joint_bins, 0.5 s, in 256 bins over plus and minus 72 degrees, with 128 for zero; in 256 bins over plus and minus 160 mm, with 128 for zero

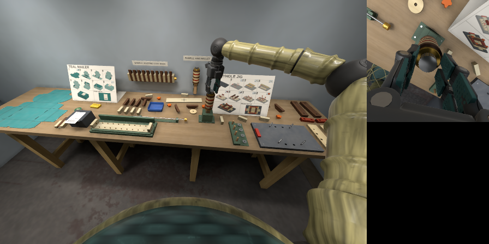R joints 109 37 76 86 -74 -89 -145, 838 -177 256, 0 0 -100, 21 -98 0, 39. Torso joints 644. Base. Camera 132 -1 656, 72 0 -69, 0 -100 0

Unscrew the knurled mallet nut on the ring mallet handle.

132 127 121 128 132 131 196 89 128 128 128 128
